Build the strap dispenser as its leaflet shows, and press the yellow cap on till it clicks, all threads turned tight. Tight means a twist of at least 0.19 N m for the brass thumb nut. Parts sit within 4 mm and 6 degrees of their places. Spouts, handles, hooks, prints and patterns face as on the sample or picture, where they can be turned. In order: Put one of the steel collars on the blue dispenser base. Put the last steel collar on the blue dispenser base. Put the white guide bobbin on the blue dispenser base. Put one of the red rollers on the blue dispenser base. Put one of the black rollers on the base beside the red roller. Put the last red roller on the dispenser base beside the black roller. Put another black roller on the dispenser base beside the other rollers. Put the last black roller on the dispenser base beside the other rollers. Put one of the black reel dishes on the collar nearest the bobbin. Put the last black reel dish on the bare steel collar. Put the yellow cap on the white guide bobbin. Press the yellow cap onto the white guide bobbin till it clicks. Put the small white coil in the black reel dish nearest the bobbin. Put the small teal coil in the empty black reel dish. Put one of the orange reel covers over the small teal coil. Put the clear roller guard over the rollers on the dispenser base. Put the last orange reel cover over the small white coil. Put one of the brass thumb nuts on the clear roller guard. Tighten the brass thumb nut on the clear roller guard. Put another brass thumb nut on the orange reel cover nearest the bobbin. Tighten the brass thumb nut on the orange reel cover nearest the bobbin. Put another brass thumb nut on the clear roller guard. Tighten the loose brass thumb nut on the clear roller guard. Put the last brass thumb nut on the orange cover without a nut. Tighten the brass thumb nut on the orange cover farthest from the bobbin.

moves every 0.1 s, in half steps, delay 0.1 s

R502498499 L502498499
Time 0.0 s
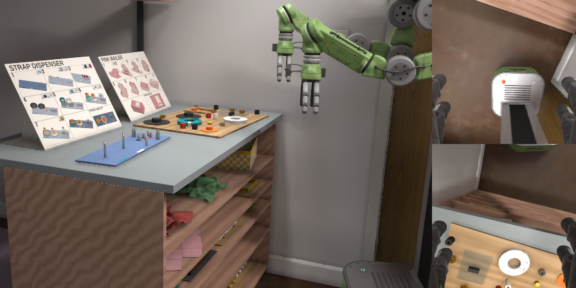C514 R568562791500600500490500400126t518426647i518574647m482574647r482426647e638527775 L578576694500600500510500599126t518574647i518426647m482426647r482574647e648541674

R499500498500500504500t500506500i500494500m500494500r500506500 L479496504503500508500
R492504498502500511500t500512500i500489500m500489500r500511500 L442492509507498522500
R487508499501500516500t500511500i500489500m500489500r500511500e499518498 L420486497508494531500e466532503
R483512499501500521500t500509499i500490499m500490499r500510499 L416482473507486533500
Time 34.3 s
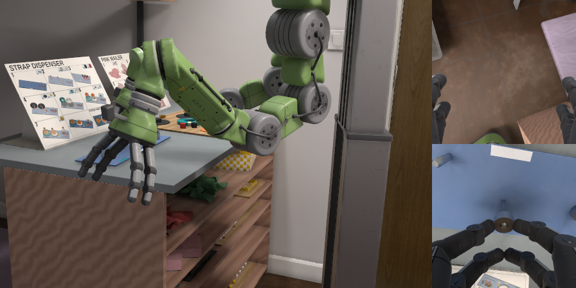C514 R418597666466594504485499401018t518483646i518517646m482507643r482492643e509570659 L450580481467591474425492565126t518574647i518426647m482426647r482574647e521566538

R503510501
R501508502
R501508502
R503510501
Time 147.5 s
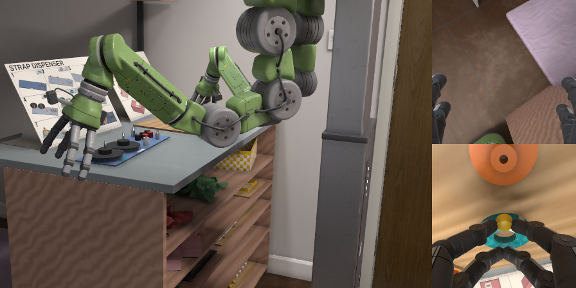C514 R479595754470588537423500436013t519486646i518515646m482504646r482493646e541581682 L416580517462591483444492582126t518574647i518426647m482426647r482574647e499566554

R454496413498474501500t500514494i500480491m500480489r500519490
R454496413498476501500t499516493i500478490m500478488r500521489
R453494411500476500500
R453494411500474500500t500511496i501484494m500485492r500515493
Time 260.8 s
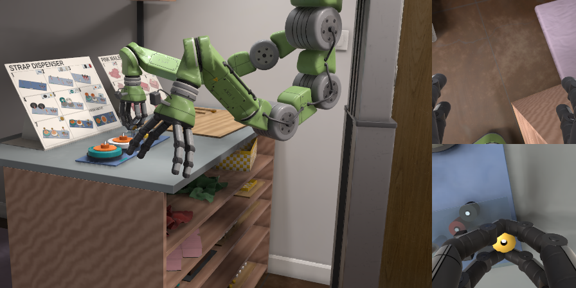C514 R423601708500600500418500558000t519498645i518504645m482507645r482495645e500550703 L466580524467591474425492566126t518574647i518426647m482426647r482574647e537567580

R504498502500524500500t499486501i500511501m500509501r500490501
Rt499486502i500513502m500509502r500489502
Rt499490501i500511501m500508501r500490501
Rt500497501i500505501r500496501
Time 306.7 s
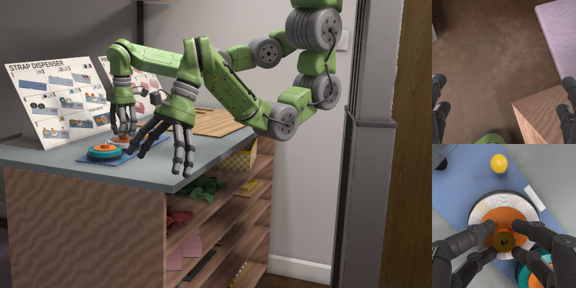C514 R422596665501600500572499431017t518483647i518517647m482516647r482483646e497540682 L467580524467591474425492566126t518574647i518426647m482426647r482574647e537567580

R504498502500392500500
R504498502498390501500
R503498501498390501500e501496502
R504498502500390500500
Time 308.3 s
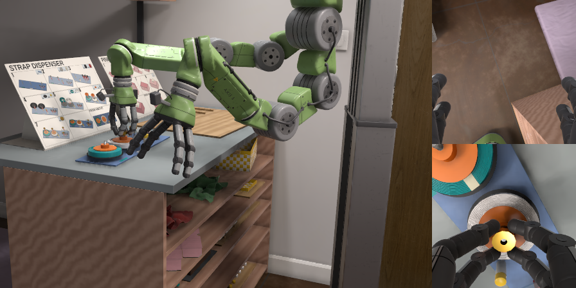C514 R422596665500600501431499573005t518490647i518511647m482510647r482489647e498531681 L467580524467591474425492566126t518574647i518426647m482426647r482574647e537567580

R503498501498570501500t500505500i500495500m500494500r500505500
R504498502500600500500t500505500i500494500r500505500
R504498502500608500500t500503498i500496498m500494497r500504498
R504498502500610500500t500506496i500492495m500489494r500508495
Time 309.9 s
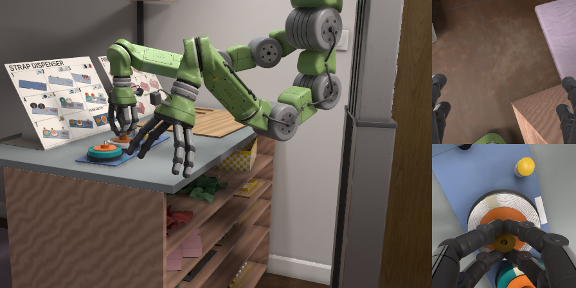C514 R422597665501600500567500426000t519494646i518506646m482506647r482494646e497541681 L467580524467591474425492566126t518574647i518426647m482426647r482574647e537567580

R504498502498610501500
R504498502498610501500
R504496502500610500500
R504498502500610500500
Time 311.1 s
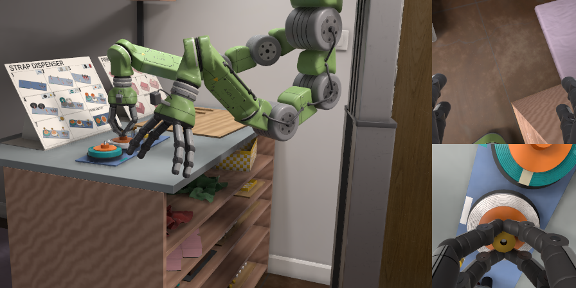C514 R422597665500600500400500504000t519494646i518506645m482506646r482494646e497543682 L467580524467591474425492566126t518574647i518426647m482426647r482574647e537567580

Rt500490501i500510501m500510500r500490501
R504496502500502500500t500490501i500511502m500510501r500490502
Rt500496500r500493501
Rt500499500i500503500m500502500r500497500
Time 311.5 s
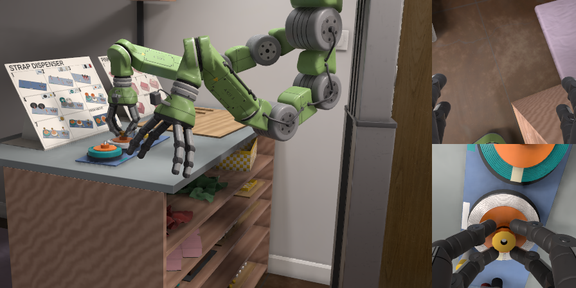C514 R422597665500600500400500510018t518483647i518517647m482516647r482484647e497543681 L467580524467591474425492566126t518574647i518426647m482426647r482574647e537567580

Ri500500499
R504498502500498500500i500499500r500501500
R503498501500486500500
R503498501500468500500
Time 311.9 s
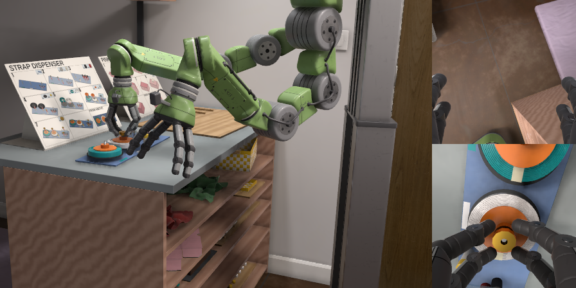C514 R422597665500600500400500505017t518483647i518517647m482516646r482483646e497543681 L467580524467591474425492566126t518574647i518426647m482426647r482574647e537567580

R503498501500434500500
R504498502500406500500
R504498502498394501500
R504498502498390501500
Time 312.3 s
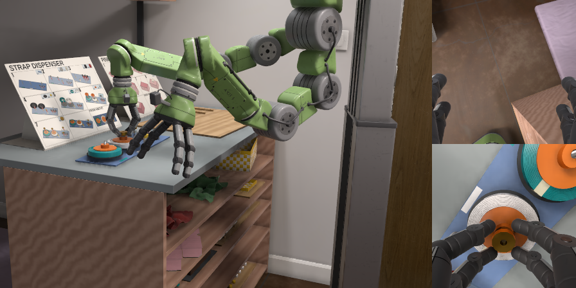C514 R422597665500600500416500445017t518483647i518517647m482516646r482484647e497543681 L467580524467591474425492566126t518574647i518426647m482426647r482574647e537567580

R504498502500390500500
R504498502500390500500
R504498502500390500500
R502498503500390500500
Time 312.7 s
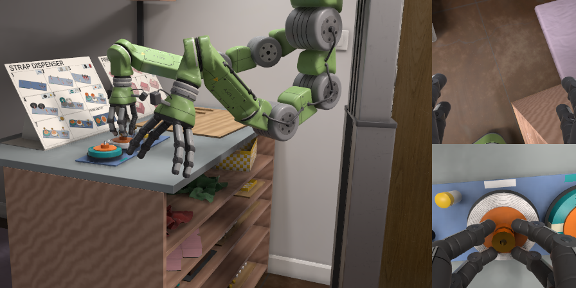C514 R422597665500600499485499401017t518483647i518516647m482516646r482484647e497542682 L467580524467591474425492566126t518574647i518426647m482426647r482574647e537567580

R504498502500392500500
R504498502500390500500
R504498502500390500500
R503498501498390501500
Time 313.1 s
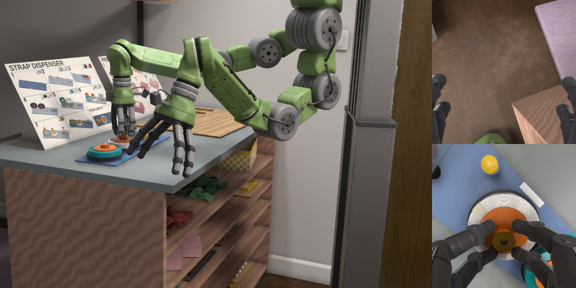C514 R422597665501600500563499422017t518483647i518516647m482516646r482484647e497540682 L467580524467591474425492566126t518574647i518426647m482426647r482574647e537567580

R503498501498390501500
R504498502501390502500e500496500
R504498502501390502500
R504498502500390500500
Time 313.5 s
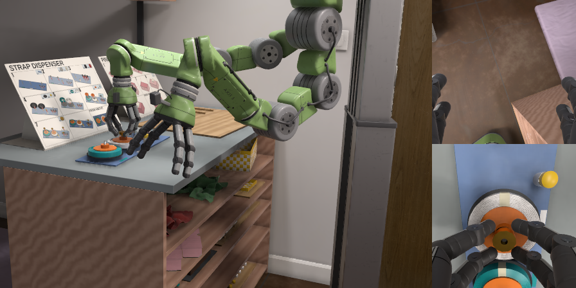C514 R422597665500600500600500494017t518483647i518516647m482516646r482484647e497539681 L467580524467591474425492566126t518574647i518426647m482426647r482574647e537567580

R504498502500390500500
R504498502500392500500
R504500502500390500500
R503498501500390500500e498492501
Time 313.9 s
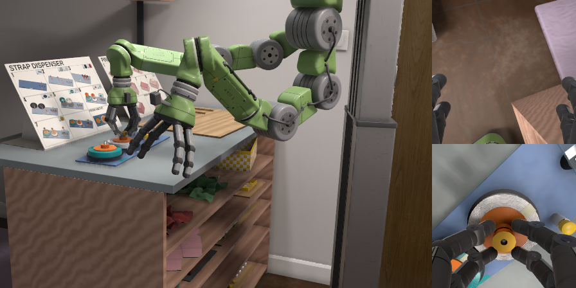C514 R422597665501600501571499570017t518483647i518516647m482516646r482484647e497536681 L467580524467591474425492566126t518574647i518426647m482426647r482574647e537567580

R503498501500390500500
R504498502500390500500
R504496502498392501500
R504498502498392501500t500503500i500497500m500498500r500503500
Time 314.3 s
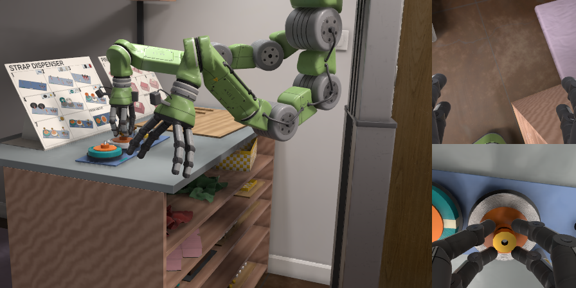C514 R422597665500600501496499600017t518483647i518516647m482516646r482484646e498535681 L467580524467591474425492566126t518574647i518426647m482426647r482574647e537567580

R504498502500390500500t500505500i500495500m500496500r500505500
R504498502500396500500t500505500i500495500m500496500r500505500
R502498503500436500500t500505500i500495500m500496500r500505500
R502498503500486500500t500505500i500495500m500496500r500505500
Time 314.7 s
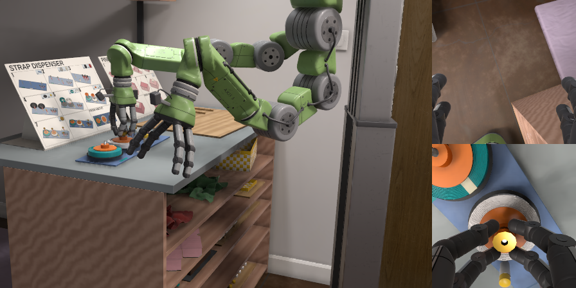C514 R422597665500600501433499575006t518489647i518511647m482512646r482489647e498532681 L467580524467591474425492566126t518574647i518426647m482426647r482574647e537567580

R504498502500544500500t500505500i500495500m500496500r500505500
R504498502500588500500t500505500i500494500m500495500r500506500
R504498502500606500500t500500499m500495500
R504500502500610500500t500503499i500496498m500497499r500504498
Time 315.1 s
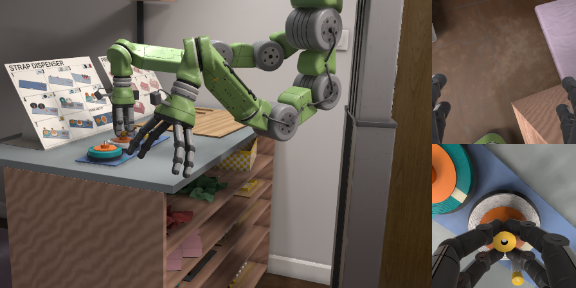C514 R422597665500600501481499598000t518492647i518507648m482509647r482493648e497534681 L467580524467591474425492566126t518574647i518426647m482426647r482574647e537567580

R504500502500612500500t500507497i500492495m500493496r500508495
R504500502500610500500t500510495i500488493m500489494r500512493
R503498501501610502500t500510495i500487494m500488494r500512494
R503496501501610502500i500487494r500512495
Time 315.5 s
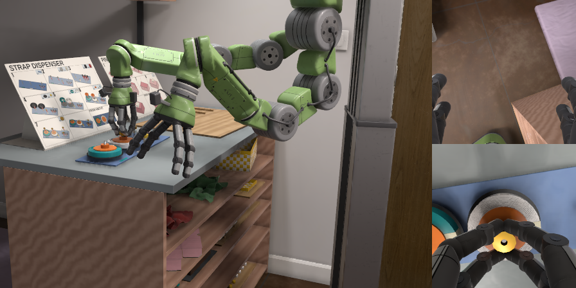C514 R422597665501600501560499580000t519494646i518506646m482507646r482495646e497537681 L467580524467591474425492566126t518574647i518426647m482426647r482574647e537567580

R504496502498610501500
R504498502498610501500
R504498502500610500500
R504496502500610500500
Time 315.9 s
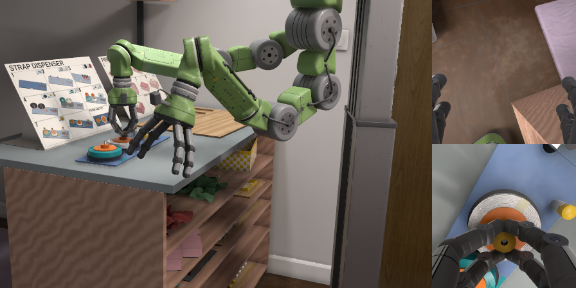C514 R422597665500600500600500509000t519494646i518506646m482507646r482495646e497540681 L467580524467591474425492566126t518574647i518426647m482426647r482574647e537567580

R504498502500610500500
R504498502500610500500
R504496502500610500500
R503498501500610500500
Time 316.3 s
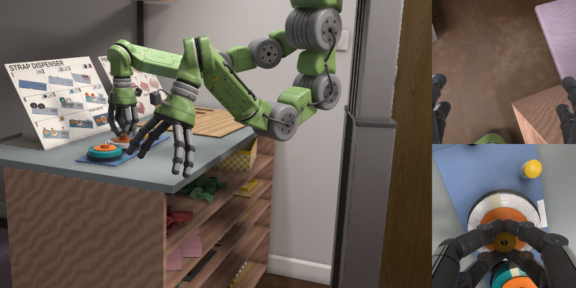C514 R422597665500600500573500432000t519494646i518506646m482507646r482495646e497541682 L467580524467591474425492566126t518574647i518426647m482426647r482574647e537567580

R503498501500610500500
R504496502500610500500r500511494
R503498501500610500500
R503498501498610501500
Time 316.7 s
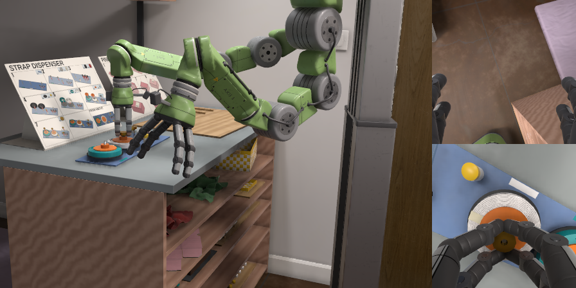C514 R422597665500600500499500400000t519494646i518506646m482507646r482495646e497542681 L467580524467591474425492566126t518574647i518426647m482426647r482574647e537567580

R504496502498610501500
R504498502500610500500
R503498501500610500500
R503496501500610500500
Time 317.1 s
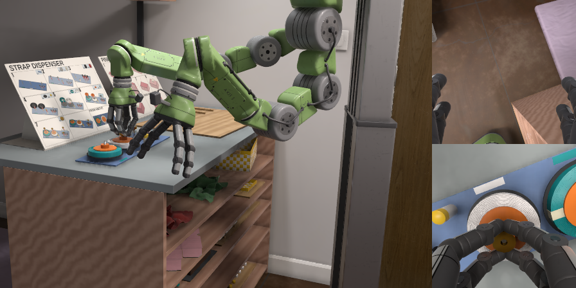C514 R422597665500600500425500434000t519494646i518505646m482507646r482495646e497543681 L467580524467591474425492566126t518574647i518426647m482426647r482574647e537567580

R503496501500610500500
R503498501498606501500t499506497i500492496m500492496r500507496
R504498502498580501500t500501499i500498499m500498499r500501499
R504496502500548500500t500496501i500504501m500504501r500495501
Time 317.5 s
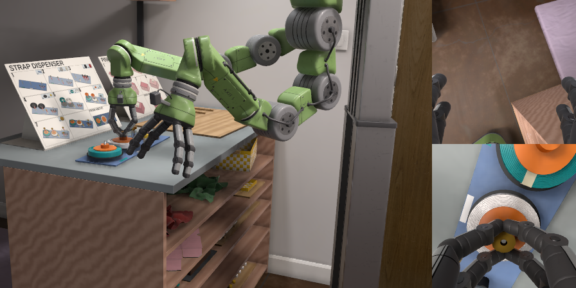C514 R422597665500600500400500502000t519493646i518506646m482507646r482495646e497544682 L467580524467591474425492566126t518574647i518426647m482426647r482574647e537567580

R503498501500522500500t500491500i500510500m500510501r500489501
Rt500491500i500511500r500488501
Ri500509500m500506500r500488500
R504498502i500504500m500502500r500493500
